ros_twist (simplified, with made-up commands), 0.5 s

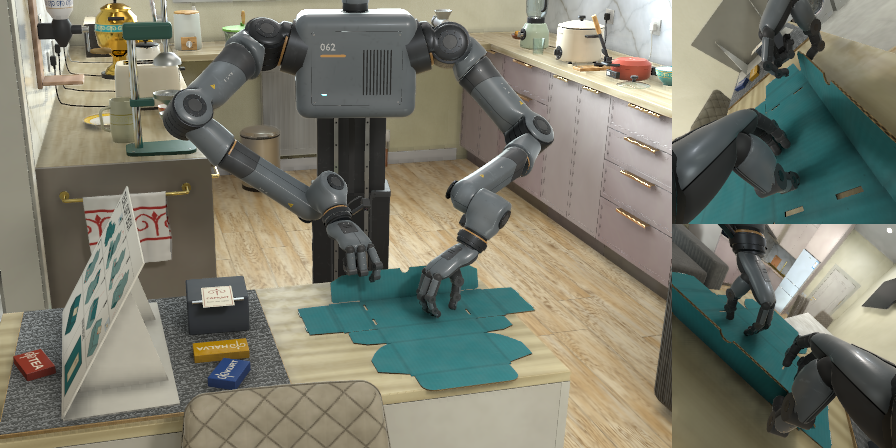R 466 -5 930, 23 10 -97, 90 36 25, 28, tips 17 16 108, 27 77 109, 6 44 75, -13 40 67. L 525 156 900, 6 2 -100, -36 93 0, 37, tips 17 -20 124, 26 -73 124, 6 -73 124, -15 -73 121. Base. Camera 2188 -129 1686, -94 4 -34, 4 100 0

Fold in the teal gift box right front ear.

right_twist: {linear: {x: 0.002, y: -0.006, z: -0.007}, angular: {x: -0.02, y: 0.00, z: 0.07}}
right_gripper: {position: 0.029}
right_thumb: {thumb_x: 0.000, thumb_y: 0.000, thumb_z: 0.000}
right_index: {index_x: 0.000, index_y: 0.000, index_z: 0.000}
right_middle: {middle_x: 0.000, middle_y: 0.000, middle_z: 0.000}
right_ring: {ring_x: 0.000, ring_y: 0.000, ring_z: 0.000}
left_twist: {linear: {x: 0.000, y: 0.000, z: 0.000}, angular: {x: 0.00, y: 0.00, z: 0.00}}
left_gripper: {position: 0.039}
left_thumb: {thumb_x: 0.000, thumb_y: 0.000, thumb_z: 0.000}
left_index: {index_x: 0.000, index_y: 0.001, index_z: 0.002}
left_middle: {middle_x: 0.000, middle_y: 0.000, middle_z: 0.000}
left_ring: {ring_x: 0.000, ring_y: 0.000, ring_z: 0.000}
cmd_vel: {linear: {x: 0.000, y: 0.000}, angular: {z: 0.000}}
